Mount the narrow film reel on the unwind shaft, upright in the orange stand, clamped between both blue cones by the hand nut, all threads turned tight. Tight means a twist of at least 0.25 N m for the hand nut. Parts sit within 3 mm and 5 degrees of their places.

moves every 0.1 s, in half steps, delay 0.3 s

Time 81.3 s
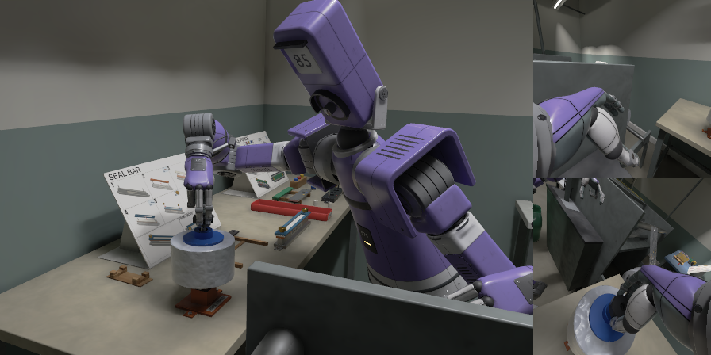C513 R465577487500600501510501401040t516520624i524575625m506575625r490542556e471560576 L564579385443572541575524562080t515501624i524405626m506405625r490460566e623603429

hold
hold
R500504500500512500500
R500504500500526500500
R500504500500544500500
R500504500500562500500
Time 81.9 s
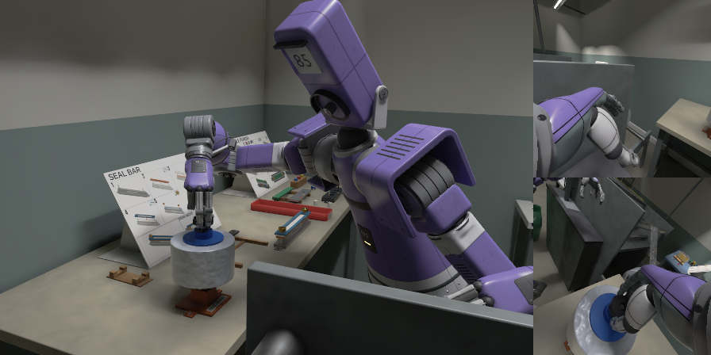C513 R465578487500600500510500401040t516520624i524575625m506576625r490542556e472560576 L564579385443572541575524562080t515501624i524405626m506405625r490460566e623603429

R500504500500582500500e499484504
R501504498500594500500
R499502498500600500500
R499502498500600500500t500519496i497490498m501489498r500501500e458490428
R499502498500602500500e454460419
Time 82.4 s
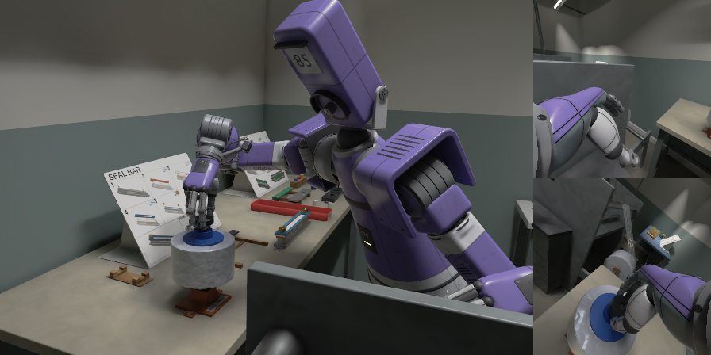C513 R465578487500600500464500407040t515520624i524575625m506576625r490542556e473558579 L564579385443572541575524562080t515501624i524405626m506405625r490460566e623603429

R499502498500600500500e459426416
R499502498502598501500e466410414
R498502499502600501500e481388414 Le500502500
R498502499502598501500t503520496e498378418
R498502501502600501500e509386424
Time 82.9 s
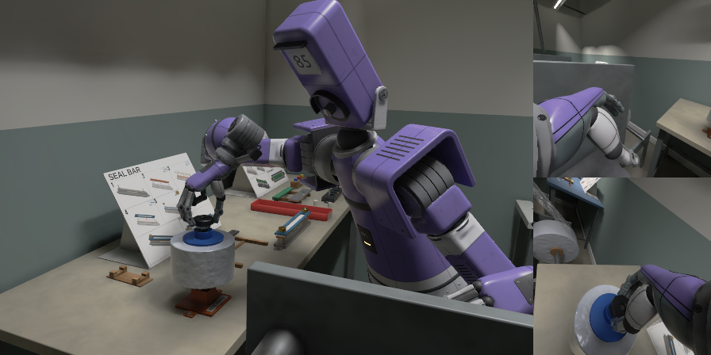C513 R465578486501600500404501472040t514520624i523575625m507576625r490543556e463549562 L564579385443572541575524562080t515501624i524405626m506405625r490460566e623603429

R498502501500598500500e519400431
R498502501500594500500t502515497i499492499m500492498e527410439
R498502501500580500500t500505500i500497500m500497500e529428450
R498502501500560500500t499500500i500501500m500501500e524450465
R501502504500532500500t499499500i500501500m500502500e517466482
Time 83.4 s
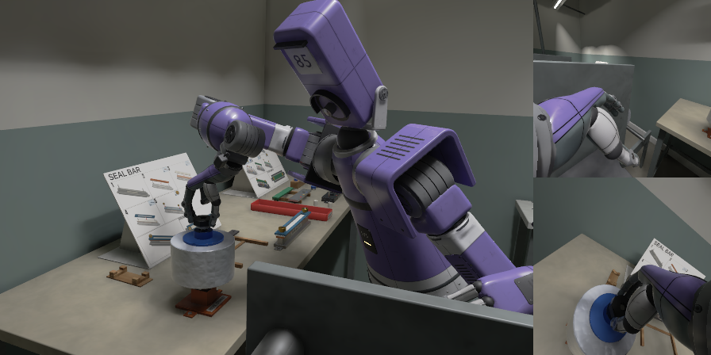C513 R464578486501600500419501559040t515520624i523575625m507575625r490543556e462520541 L564579385443572541575524562080t515501624i524405626m506405625r490460566e623603429

R503502505t500499500i499502500m500502500
Rt500499500i500503500m500503500
Rt500495500i500505500m500505500r500499502
Rt501495500i500504500m500503500r500499505
Ri500502500r500497506
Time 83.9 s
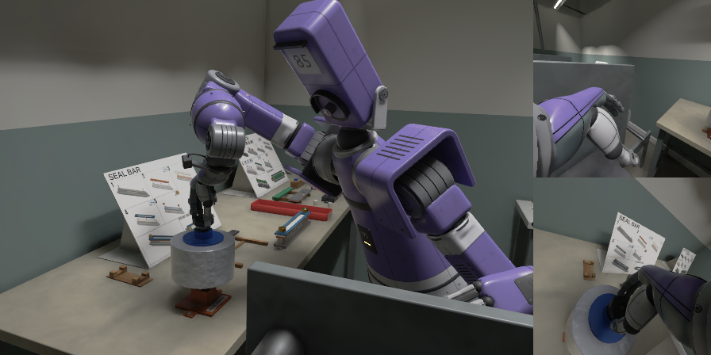C513 R464578487500600500454500589045t514517624i523576625m507577625r490543556e468507533 L564579385443572541575524562080t515501624i524405626m506405625r490460566e623603429

R500500500499496502500t501499500m499500500r500498507
R500500500500476500500r500499505
R500500500500448500500r500500504e504494522
R500500500500420500500
R502500501500400500500
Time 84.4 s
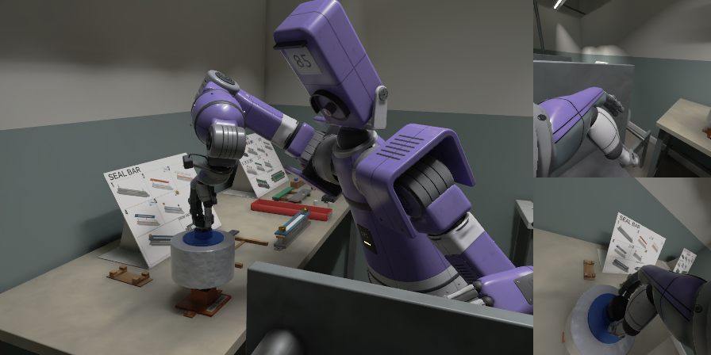C513 R464578487500600500453500588054t515512625i523581625m507581625r490540562e467507533 L564579385443572541575524562080t515501624i524405626m506405625r490460566e623603429

R502498501500390500500e506510589
R502500501500390500500e503538609
R502500499500386500500e501574623
R500502500499390498500
R498500501498392499500
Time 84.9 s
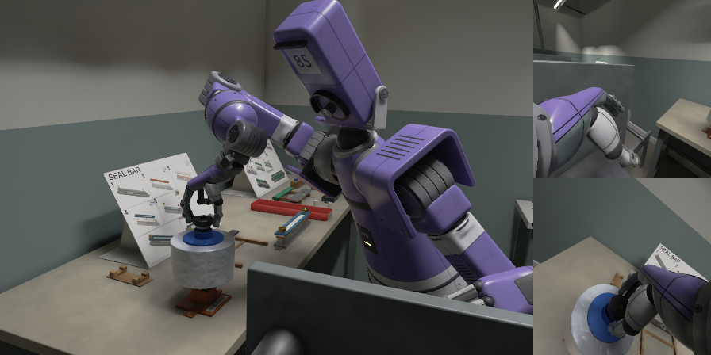C513 R464578487500600500405500532054t515512625i523581625m506581625r490540566e468508547 L564579385443572541575524562080t515501624i524405626m506405625r490460566e623603429

R499500502498394499500
R499500502500398500500
R498500499499404498500
R498500499499408498500
R498500499499406498500
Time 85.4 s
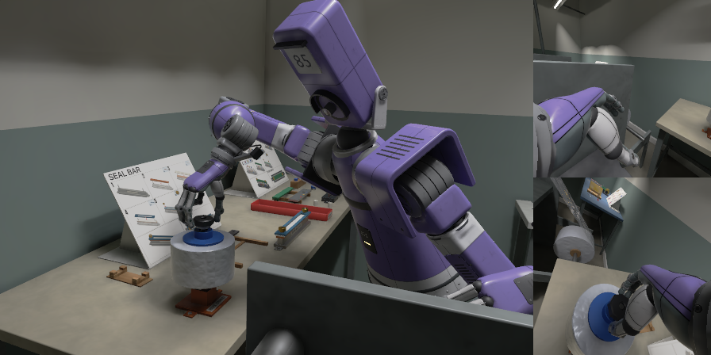C513 R465578487500600501424501435054t515512625i523581625m506581625r490540566e474526578 L564579385443572541575524562080t515501624i524405626m506405625r490460566e623603429

R498502499499406498500e484530489
R498502499501398498500
R500500500501396498500t500503500i500497500m500497500
R501498498499410498500t500505500i500495500m500495500
R501500498499428498500m500495500
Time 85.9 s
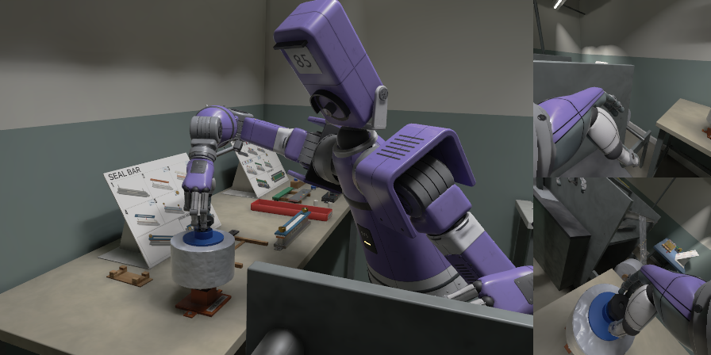C513 R464578487499600501502501400054t515512625i523581625m506581625r490540566e476534583 L564579385443572541575524562080t515501624i524405626m506405625r490460566e623603429

R500500500501452498500t500505500i500495500m500495500
R500502500502474501500t500504500i500501500m500495500
R500502500502500501500t500501500i501500500m500499500
R500502500500522500500t500508499i500496500m500497499r500500499
R499502502500546500500t500516497i499492499m500493498r500500497
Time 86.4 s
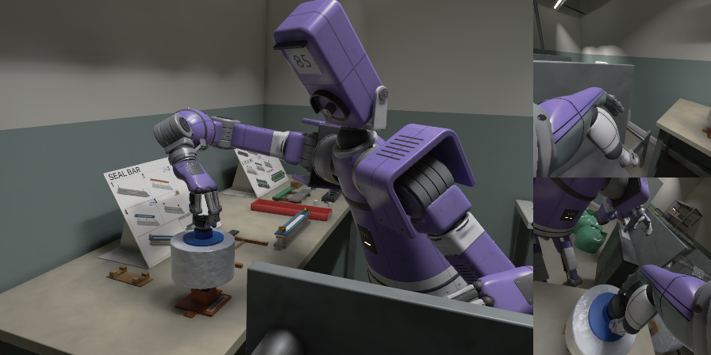C513 R464578487500600499569499427045t515516625i523577625m506576625r490540566e467538571 L564579385443572541575524562080t515501624i524405626m506405625r490460566e623603429

R500502500500566500500t501520496i499490499m500490497
R500500500500586500500r500500497
R500500500499600502500t502520496i499489498m500488497r500500497e538486550
R500500500499602502500
R500500500498596499500r500500497
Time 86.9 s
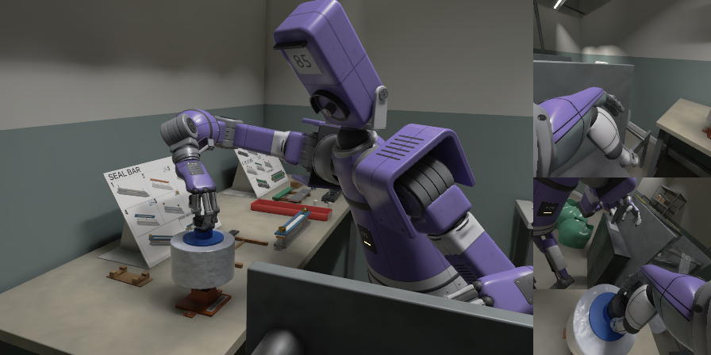C513 R464578487500600500553500415042t515519624i524576625m506575625r490540564e470538576 L564579385443572541575524562080t515501624i524405626m506405625r490460566e623603429

R500500500498596499500r500501497
R500500500500596500500e488474482
R498500499500600500500r500501497
R498500499500606500500
R500500500500612500500e453452400
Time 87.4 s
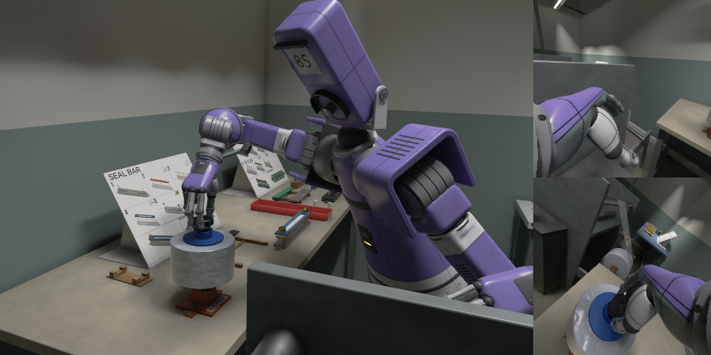C513 R464578487500600500459500409041t515519624i524575625m507574625r490541559e476535584 L564579385443572541575524562080t515501624i524405626m506405625r490460566e623603429

R500500500499612502500t503521495m499489497r500501499
R498498499499612502500e468448377
R498500499502612501500e486436380
R498500499502612499500e505428387
R500498500502614501500e515434400
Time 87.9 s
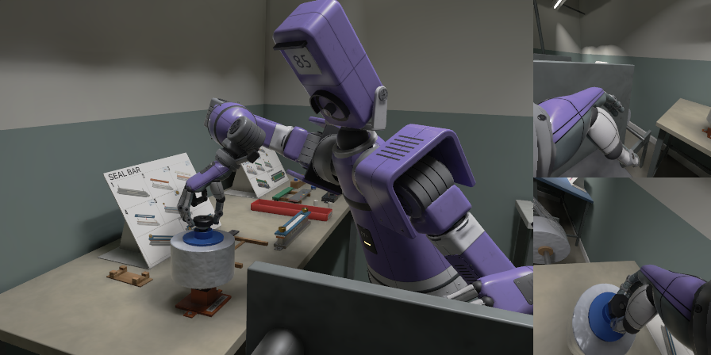C513 R464579487500600500401500484041t515519624i524575625m506574625r490542556e466524563 L564579385443572541575524562080t515501624i524405626m506405625r490460566e623603429

R499498502502604501500t501513498i499494499m500494498e517452424
R499498502500582500500t500502500i500499500m500499500
R500498500500544500500t500499500i500501500m500501500e509482474
R500498500501494498500t501499500i500502500m500502500
R500498500501448498500t501499500i500503500m500502500
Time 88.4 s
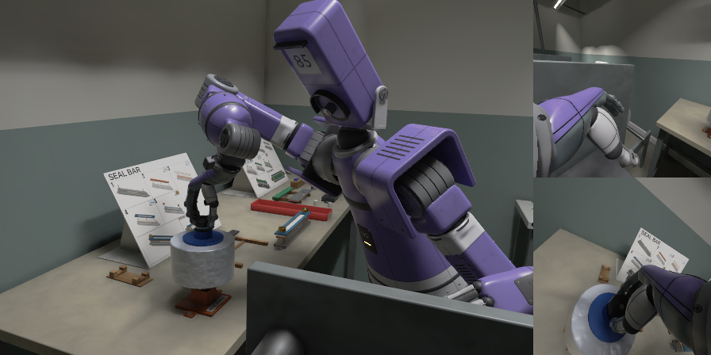C513 R464579487500600500434500575041t515518624i524574625m506574625r490543556e467509537 L564579385443572541575524562080t515501624i524405626m506405625r490460566e623603429

R500500500500414500500t500498500i500503500m500503500e504498551
R502500501500394500500t499496500i500505500m500506500r500499503
R502500501501390498500r500499505
R502500501501386498500r500499506e496558617
R502502501500386500500t499500500r500499506
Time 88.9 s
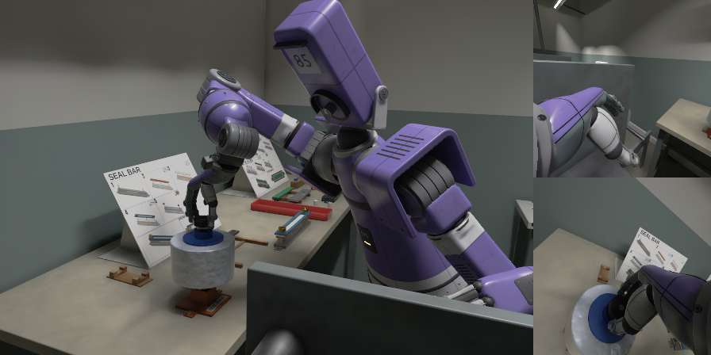C513 R464578487500600500422500562048t516514625i524577625m506576625r490543556e468506539 L564579385443572541575524562080t515501624i524405626m506405625r490460566e623603429

R499502502498388499500r500499505
R500500500498388499500
R500500500498392499500e541556597
R500500500498402499500r500500501
R500500500498408499500
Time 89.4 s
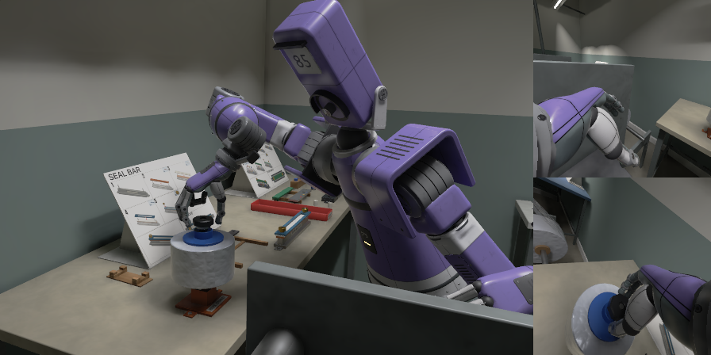C513 R464579487500600501406501466054t515512625i524581625m506581625r490541564e470519568 L564579385443572541575524562080t515501624i524405626m506405625r490460566e623603429

R498500499499410498500
R498500499499412498500
R498500499499408498500e481534486
R498500499499400498500
R498500499501396498500t500504500i500496500m501496500
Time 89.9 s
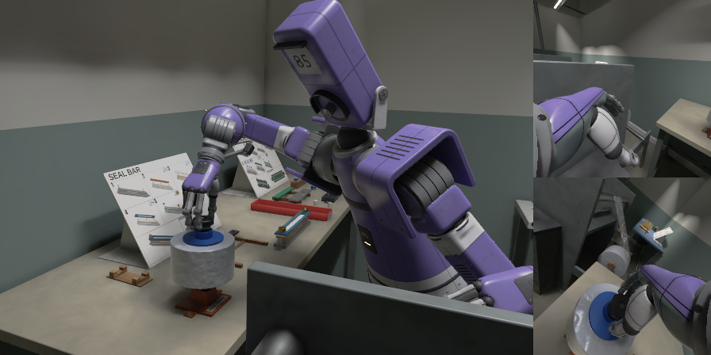C513 R465579487500600501470501405054t515512625i524581625m506581625r490540566e478530584 L564579385443572541575524562080t515501624i524405626m506405625r490460566e623603429

R501500498500410500500t500505500i500495500m501495500
R501500498498430499500i500495500m500495500
R500500500500454500500t500504500i500495500m500495500
R500500500500476500500t500501500i500499500m500499500
R500502500502502501500t500509499i499496500m500496499r500500499
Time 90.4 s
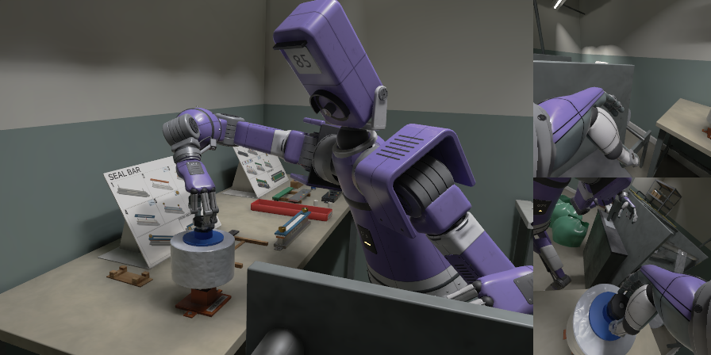C513 R464578487500600500554500416049t515515625i524578625m506578625r490540566e470536575 L564579385443572541575524562080t515501624i524405626m506405625r490460566e623603429

R500502500502526501500t501517497i499493499m500493498r500500497
R500502500500548500500t501521495i499491498m500491497e523490536
R500502500500566500500t502519496r500500497
R500500500500586500500t502521495i499489498m500489497r500500497
R500500500499598502500
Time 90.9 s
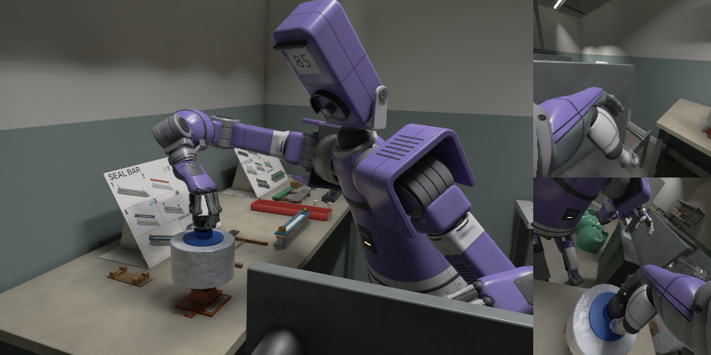C513 R464578487500600500565500424043t515517625i524575625m506575625r490540565e468537572 L564579385443572541575524562080t515501624i524405626m506405625r490460566e623603429

R500500500498596501500r500500497
R500500500498596499500r500501497e519484520
R500500500498594499500
R500500500500592500500t503521496r500501497
R498500499500596500500
